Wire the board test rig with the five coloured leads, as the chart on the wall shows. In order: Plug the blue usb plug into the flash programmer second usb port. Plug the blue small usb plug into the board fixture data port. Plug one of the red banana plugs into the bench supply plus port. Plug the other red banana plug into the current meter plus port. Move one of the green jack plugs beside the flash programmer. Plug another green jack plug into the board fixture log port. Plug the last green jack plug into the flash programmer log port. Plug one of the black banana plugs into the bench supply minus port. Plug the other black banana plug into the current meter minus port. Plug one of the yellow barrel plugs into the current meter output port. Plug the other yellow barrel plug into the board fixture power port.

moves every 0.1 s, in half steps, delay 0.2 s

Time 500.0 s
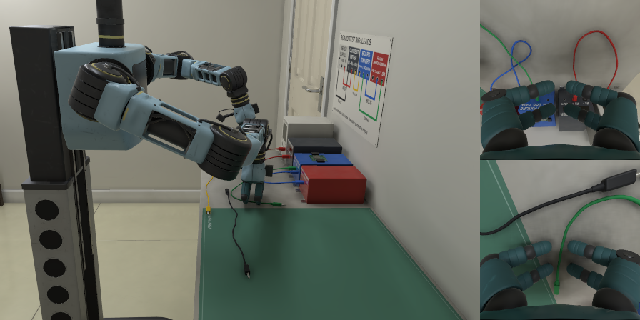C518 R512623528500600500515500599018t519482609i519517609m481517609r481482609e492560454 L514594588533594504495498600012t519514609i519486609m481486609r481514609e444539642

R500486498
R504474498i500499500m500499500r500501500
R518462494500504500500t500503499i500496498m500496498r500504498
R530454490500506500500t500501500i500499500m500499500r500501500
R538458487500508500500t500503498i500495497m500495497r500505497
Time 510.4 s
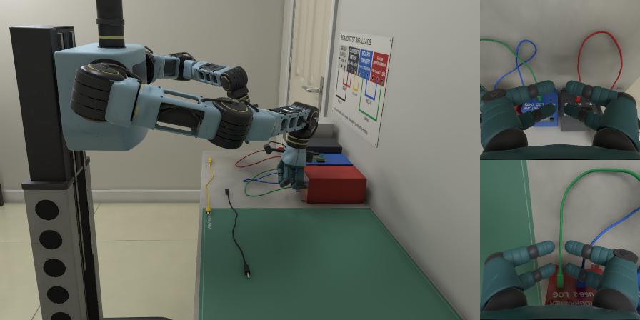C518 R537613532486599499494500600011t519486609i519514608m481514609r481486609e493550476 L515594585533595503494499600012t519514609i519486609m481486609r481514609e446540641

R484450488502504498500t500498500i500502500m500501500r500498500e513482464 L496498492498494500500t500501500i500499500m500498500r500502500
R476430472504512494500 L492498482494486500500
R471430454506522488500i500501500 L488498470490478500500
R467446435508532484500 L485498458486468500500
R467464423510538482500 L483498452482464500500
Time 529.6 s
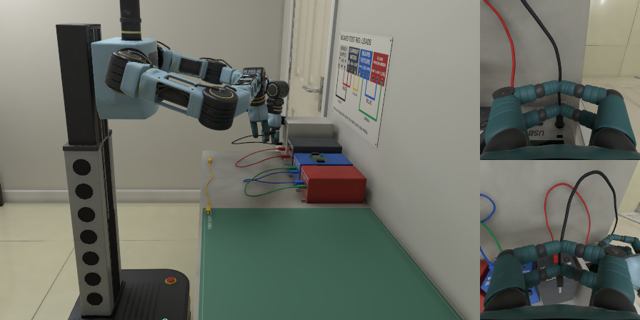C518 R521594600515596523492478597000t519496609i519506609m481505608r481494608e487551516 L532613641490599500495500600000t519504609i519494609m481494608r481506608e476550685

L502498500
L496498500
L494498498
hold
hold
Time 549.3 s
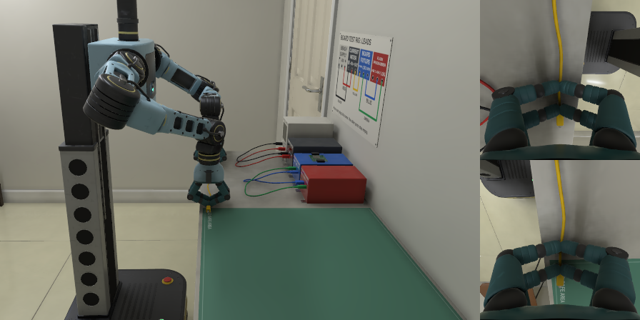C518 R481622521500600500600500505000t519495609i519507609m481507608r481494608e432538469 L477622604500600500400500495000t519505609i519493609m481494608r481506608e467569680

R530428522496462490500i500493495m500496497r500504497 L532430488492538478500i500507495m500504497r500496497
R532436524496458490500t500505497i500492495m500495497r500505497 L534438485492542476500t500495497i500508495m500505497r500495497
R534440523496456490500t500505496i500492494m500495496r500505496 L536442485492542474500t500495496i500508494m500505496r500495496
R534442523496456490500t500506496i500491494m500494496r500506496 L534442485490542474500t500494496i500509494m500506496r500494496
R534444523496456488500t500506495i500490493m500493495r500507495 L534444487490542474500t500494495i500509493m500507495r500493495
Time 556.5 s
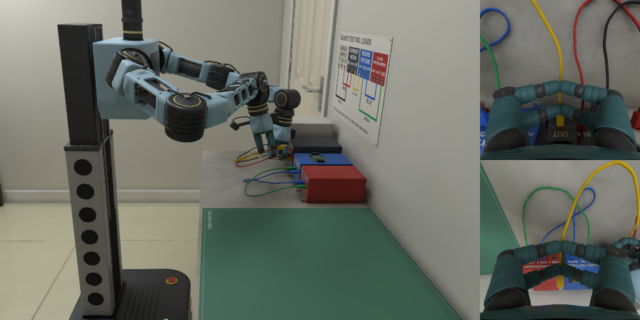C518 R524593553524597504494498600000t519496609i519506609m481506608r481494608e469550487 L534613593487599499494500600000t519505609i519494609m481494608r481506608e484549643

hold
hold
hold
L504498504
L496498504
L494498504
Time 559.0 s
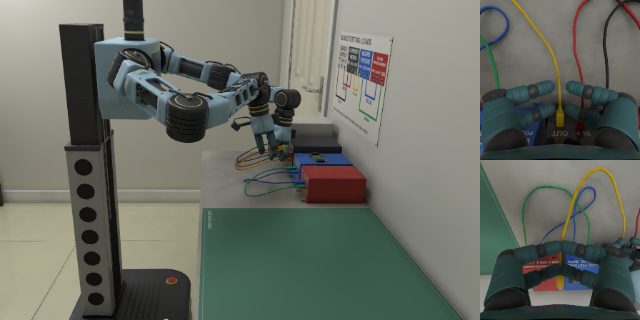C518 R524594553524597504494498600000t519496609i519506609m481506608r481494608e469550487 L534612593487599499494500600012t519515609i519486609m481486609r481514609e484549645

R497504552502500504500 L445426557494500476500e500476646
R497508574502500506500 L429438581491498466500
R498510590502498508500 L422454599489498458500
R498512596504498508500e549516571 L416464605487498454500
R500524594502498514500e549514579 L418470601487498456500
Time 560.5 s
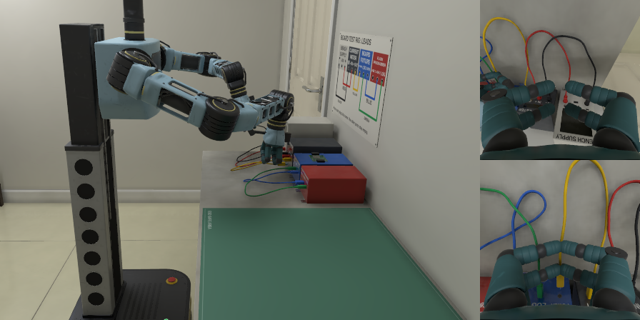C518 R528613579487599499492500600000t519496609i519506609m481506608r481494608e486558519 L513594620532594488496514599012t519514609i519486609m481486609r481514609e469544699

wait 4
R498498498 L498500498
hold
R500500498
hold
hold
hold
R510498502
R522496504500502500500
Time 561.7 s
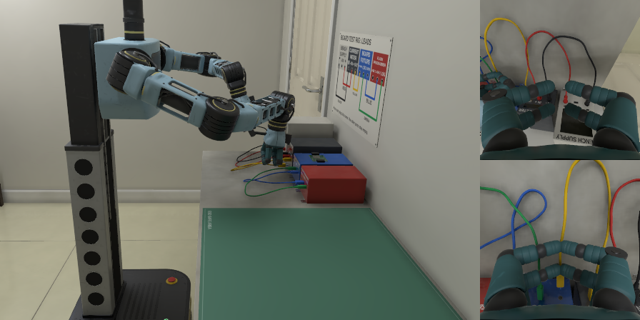C518 R528613579487599499492500600000t519496609i519506609m481506608r481494608e486558520 L513594620532594488496514599012t519514609i519486609m481486609r481514609e469544699

R530496503
R528496502 L498498500
R524498502
R522498502
R522498502
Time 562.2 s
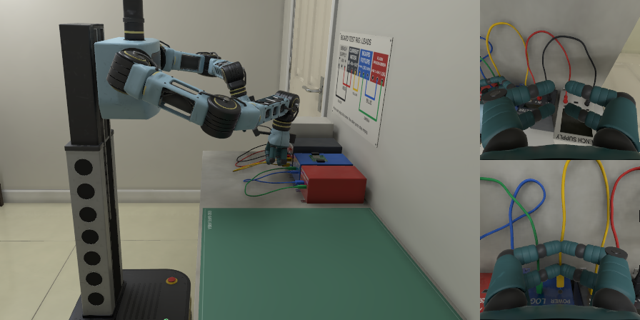C518 R532613579487599499492500600000t519496609i519506609m481506608r481494608e488557523 L513594620532594488496514599012t519514609i519486609m481486609r481514609e469544699

R524496502
hold
hold
hold
hold
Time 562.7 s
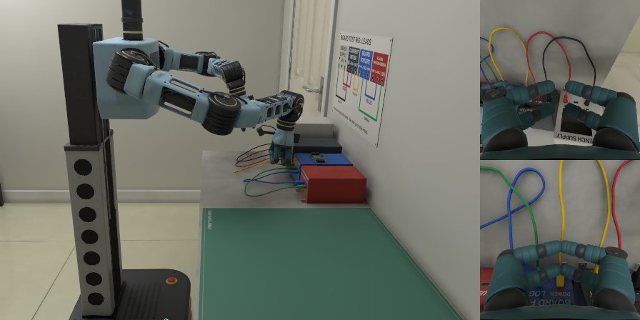C518 R535613580487599499492500600000t519496609i519506609m481506608r481494608e489556526 L512593620532594488496514599012t519514609i519486609m481486609r481514609e469544699

R502498498m500483483
R494498498
hold
R494496498
hold
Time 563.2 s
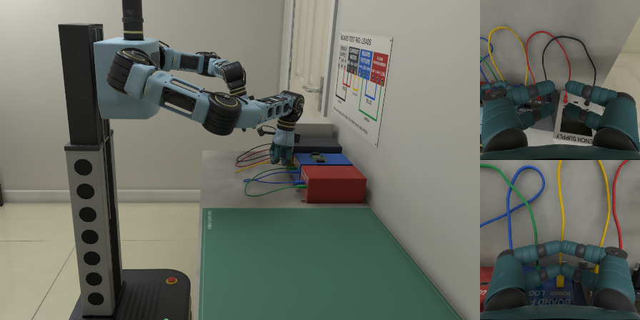C518 R535613580487599499492500600000t519496609i519506609m481506608r481494608e488556526 L513594620532594488496514599012t519514609i519486609m481486609r481514609e469544699

hold
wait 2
Rt500511489i500483483m500485485r500515485
Rt500503494i500491491m500493492r500507492
Rt500494499i500503498m500504499r500496499
Rt500491500i500508500m500508501r500492501
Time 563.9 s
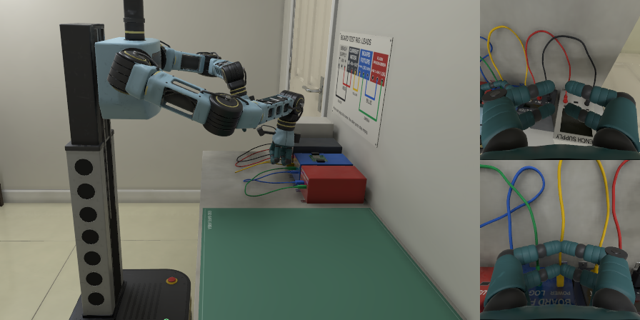C518 R535613580487599499492500600000t519496609i519506609m481506608r481494608e488557525 L513594620532594488496514599012t519514609i519486609m481486609r481514609e469544699

Rt500491502i500509502m500509502r500491502
Rt500495501i500506502m500506502
Rm500502501r500497501
R498500500
R496490500
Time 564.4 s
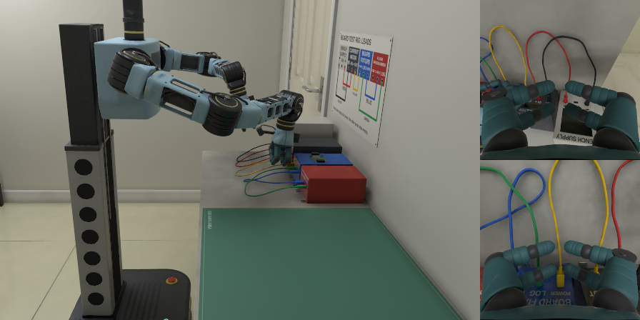C518 R535612579487599499492500600011t519486609i519514609m481514609r481487609e488557525 L513594620532594488496514599012t519514609i519486609m481486609r481514609e469544699

R492474498
R482450494500500498500t500489501i500511501m500511501r500489501 L494496502t500512501i500489500m500489500r500511500
R466424489502500494500t500487503i500514503m500514503r500486503 L488492506t500514503i500486503m500487503r500513503
R446412477504500486500 L478482516502500500500
R423410461506502478500e472480398 L466470529504500502500i500494502m500494502r500506502
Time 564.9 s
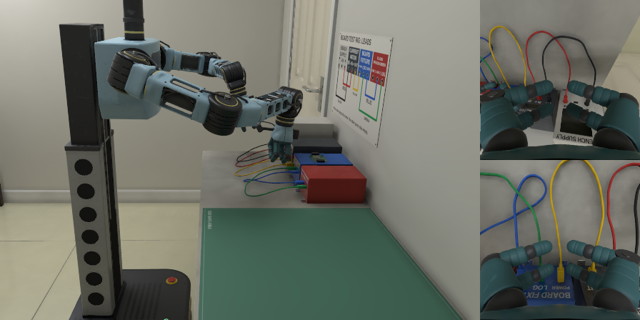C518 R533608579488599499492500600023t519480610i519519610m481519610r481481610e488556524 L512594621532594488496514599023t519520610i519481610m481481610r481519610e469544699

R405418448507502470500 L457460539506500504500
R395422440509502466500r500499500 L451456545506500506500
R391428438509502466500 L449454547506500506500
R393430440507502468500 L449456547506500506500
R405440448508500472500 L455460541
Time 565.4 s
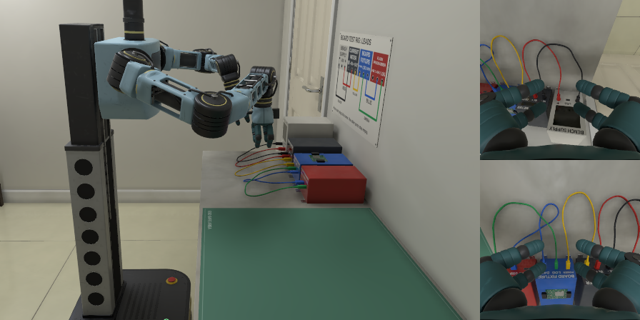C518 R519591571507600504493496600039t519473612i519528612m481528612r481472612e482552505 L506587627530595490496511599039t519527612i519473612m481473612r481527612e465541704

R423452457506500478500 L463468535504500504500
R446466471504500484500 L474478524504500504500
hold
hold
hold
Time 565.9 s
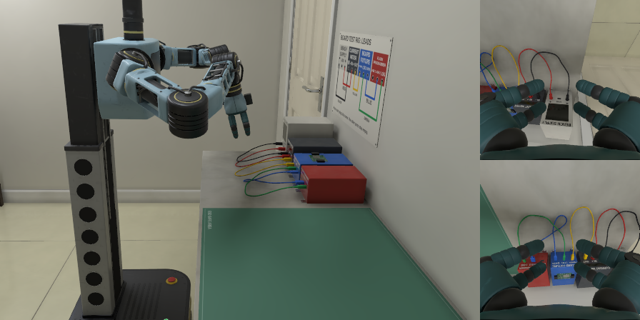C518 R503581563525597508493493599039t519473612i519528612m481528612r481472612e470548488 L498581634528596493495509600039t519527612i519473612m481473612r481527612e459538710

R496498498
hold
hold
hold
hold
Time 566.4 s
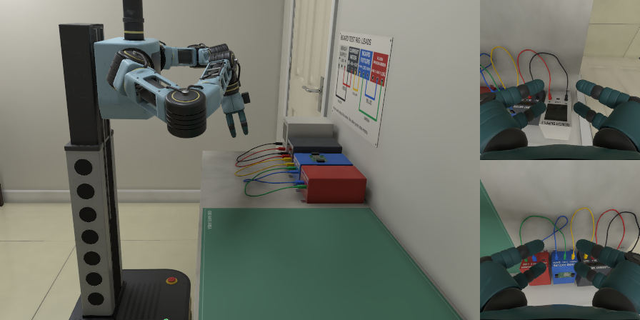C518 R502580562525596508493493600039t519473612i519528612m481528612r481472612e469548486 L498580635527596494495508600039t519527612i519473612m481473612r481527612e459537710

hold
hold
hold
hold
hold
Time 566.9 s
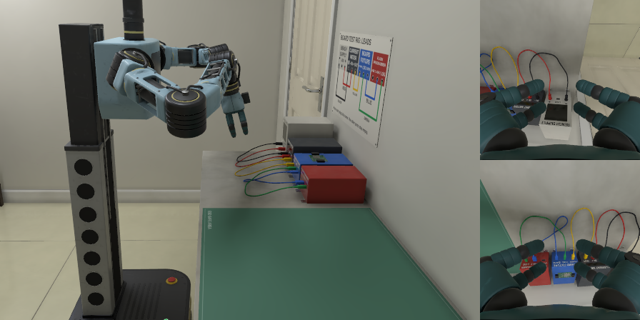C518 R502580562525596508493493600039t519473612i519528612m481528612r481472612e469548486 L498580635527596494495508600039t519527612i519473612m481473612r481527612e459537710

hold
hold
hold
hold
hold
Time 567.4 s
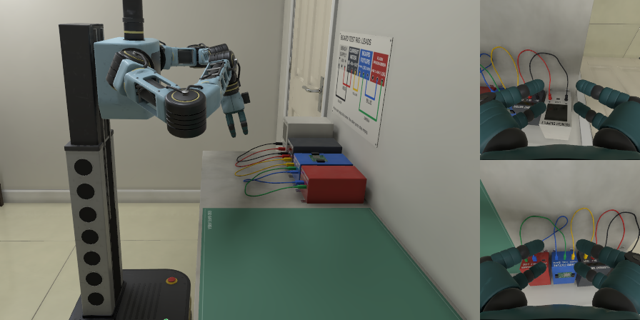C518 R502580562525596508493493600039t519473612i519528612m481528612r481472612e469548486 L498580635527596494495508600039t519527612i519473612m481473612r481527612e459537710

done
